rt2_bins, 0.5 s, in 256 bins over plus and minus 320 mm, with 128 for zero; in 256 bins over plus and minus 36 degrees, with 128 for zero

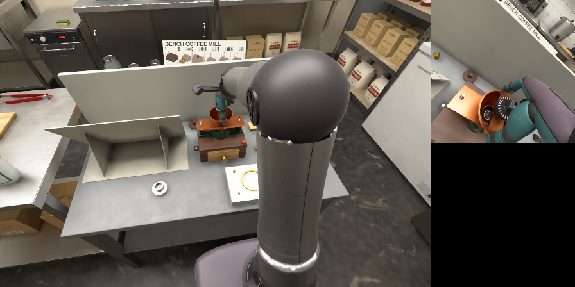R 599 29 964, 0 0 -100, 100 -1 0, 88, tips 15 -4 124, 23 101 126, 7 98 125, -10 40 63, -21 40 57. Base. Head -9 50. Camera 18 142 1482, 63 -10 -77, -15 -99 0

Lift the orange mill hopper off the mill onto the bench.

0 128 128 133 128 128 128 62 128 128 128 128 128 128 128 128 128 128 128 126 128 128 127 128 128 128 128 128
